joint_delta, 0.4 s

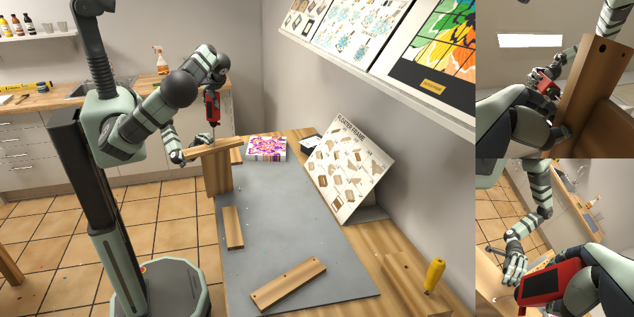R joints 135 36 74 105 46 -50 -88, 394 -48 403, -3 -2 -100, -10 99 -1, 31, tips -6 17 100, 21 55 104, 7 64 105, -12 61 101. L joints 39 35 75 105 -67 -33 -130, 373 -26 233, 48 -87 9, 4 -8 -100, 12, tips 13 -24 105, 18 -48 105, 4 -49 104, -10 -48 100. Torso joints 834. Base. Camera 185 -1081 816, 24 82 -53, 95 -32 -7

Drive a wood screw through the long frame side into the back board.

R519498501489506482501486t524549475i495475489m497479493r502494499 L500504497507499497499489t508460477i498524487m500507497r500502499 B500500500
